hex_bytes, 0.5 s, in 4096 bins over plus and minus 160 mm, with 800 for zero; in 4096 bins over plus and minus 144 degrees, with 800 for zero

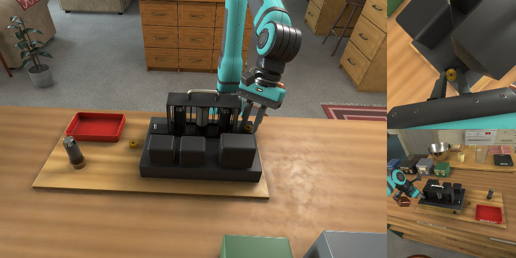R 162 466 524, -22 92 -33, -82 1 57, 22. Base. Camera 547, 1 68 74, 100 -2 0

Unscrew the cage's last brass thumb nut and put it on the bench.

8177DE80C6F77FFA68ADE800800800
